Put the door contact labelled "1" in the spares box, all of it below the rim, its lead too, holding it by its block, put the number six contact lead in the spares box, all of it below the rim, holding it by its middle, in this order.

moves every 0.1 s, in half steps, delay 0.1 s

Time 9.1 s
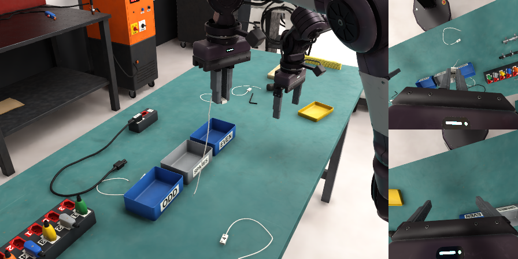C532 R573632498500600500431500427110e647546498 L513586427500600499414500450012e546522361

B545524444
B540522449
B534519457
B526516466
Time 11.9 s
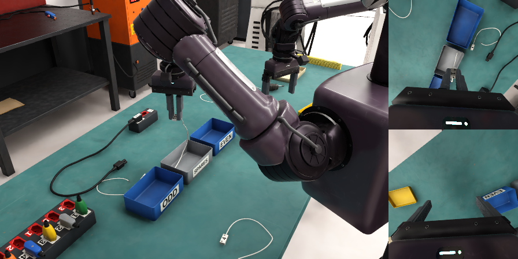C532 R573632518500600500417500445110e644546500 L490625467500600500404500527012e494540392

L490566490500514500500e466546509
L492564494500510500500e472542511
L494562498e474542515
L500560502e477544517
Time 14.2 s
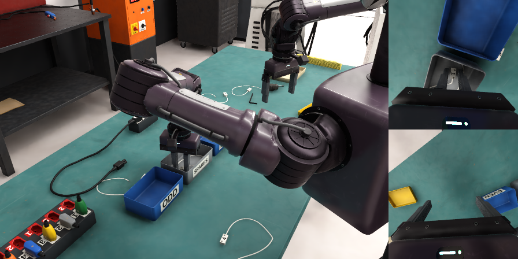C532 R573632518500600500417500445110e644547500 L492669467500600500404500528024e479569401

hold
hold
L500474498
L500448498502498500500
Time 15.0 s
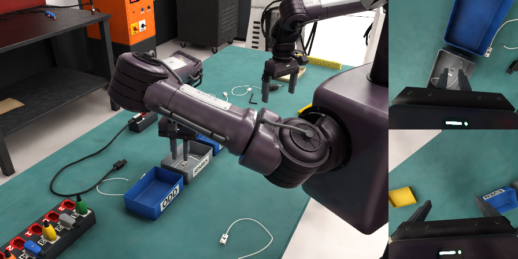C532 R573632518500600500417500445110e644547500 L492655467500600501402500522024e479564397

L457448483500466500500e509468482
L441466476500466500500e503484480
L433480472500466500500
L429492470500464500500
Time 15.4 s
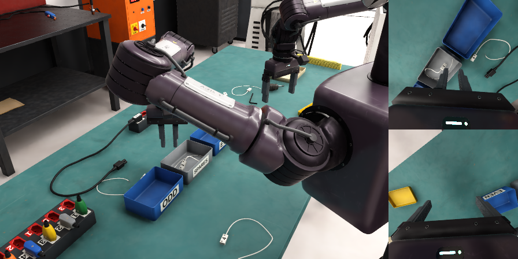C532 R573632518500600500417500445110e644546500 L483643464500600501400500497024e481558391

L429498472500466500500
L429500472498466500500
L429500472498466500500
L431500472500466502500e498504496
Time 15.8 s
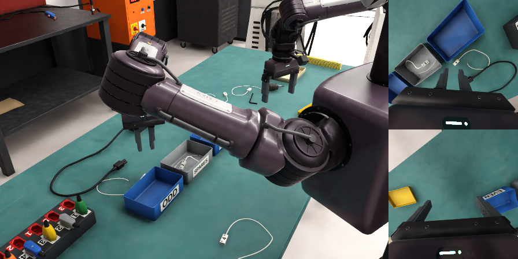C532 R573632518500600500417500445110e644546500 L466642458500600500404501471024e479560386

L431498470500466502500
L429498470500466502500
L431502472500466500500
L433508474500466500500
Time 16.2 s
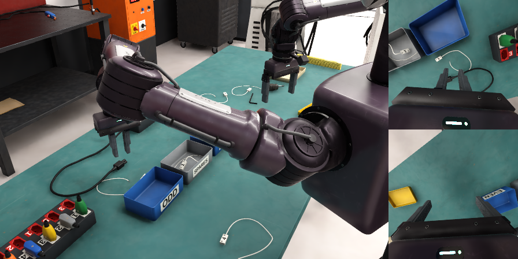C532 R573632518500600500417500445110e644546500 L450643452500600500415500447024e478562384

R502500500 L439524476500466502500
L449540480500466502500
L470550487500470502500
L486552492500476502500
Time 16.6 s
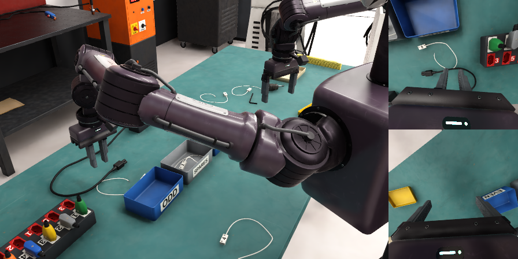C532 R572632518500600500417500445110e644546500 L436648448500600500432500426024e476567386

L496542496500486502500
L502530498
L504516500
hold
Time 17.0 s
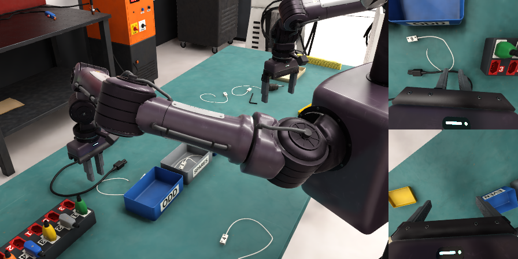C532 R572632518500600500417500445110e644546500 L434658447500600500441500419024e475571386

hold
hold
hold
L504496500
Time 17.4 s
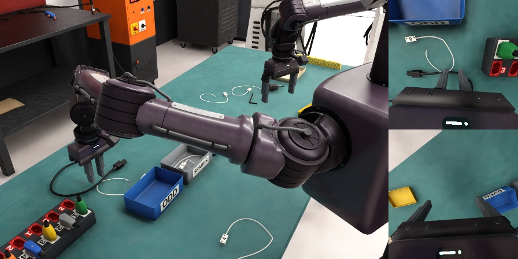C532 R572632518500600500417500445110e644546500 L434659447499600500441500419024e475572386

L506496500
L506496500
hold
hold
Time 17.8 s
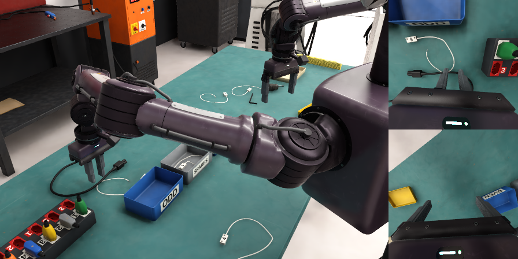C532 R572632518500600500417500445110e644546500 L434659447499600500441500419024e475572386

hold
L506520496500500498500
L508542494
L506548494
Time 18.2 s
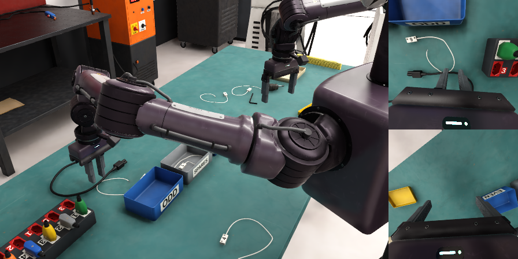C532 R573632518500600500417500445110e644546500 L435662446500600500441500419024e474574386

L504542496
L504532498
L504522500
hold
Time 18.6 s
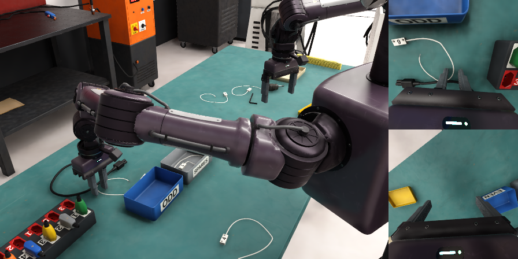C532 R572632518500600500417500445110e644546500 L435671446500600500441500419024e474577387

L504504498
hold
hold
L504504498500502500476
hold
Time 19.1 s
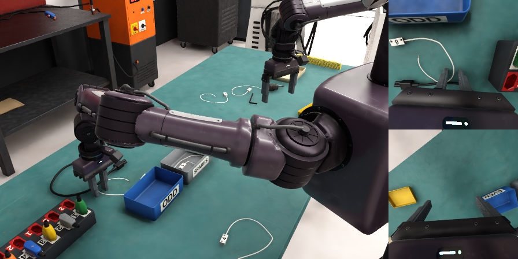C532 R573632518500600500417500445110e644546500 L435671446500600500441500419024e473577387

hold
hold
hold
hold
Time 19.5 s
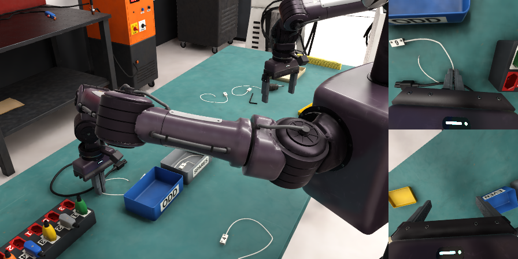C532 R573632518500600500417500445110e644546500 L435671446500600500441500420001e474577387

L510500496
L524496491
L532484493
L532466503e504480494
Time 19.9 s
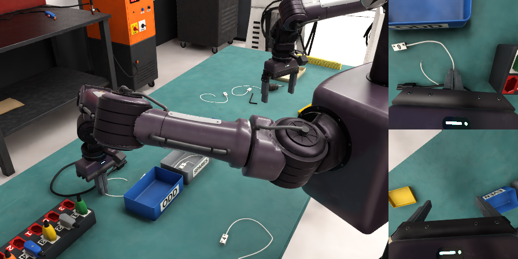C532 R572632518500600500417500445110e644546500 L438671445500600500441500420000e473577384

L534452511502502500500
L542444513500506500500
L547434516500508500500
L543422527500508500500
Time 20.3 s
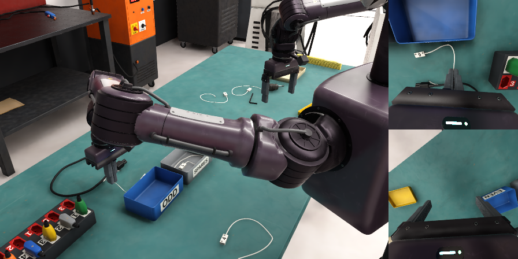C532 R573632518500600500417500445110e644546500 L446660447500600500438500421000e474573381

L537412533500510498500e515456528
L531406533498512498500e523440537
L525402529498512500500e531430539
L521400525500512500500e537430535
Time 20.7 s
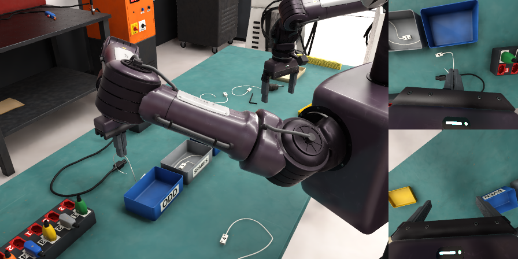C532 R572632518500600500417500445110e644546500 L453641454501600500432500427000e477563384

L525404523500512500500e541434535
L535412527500512500500e545438536
L543426531500512500500e545446536
L547440530500512500500e543454535
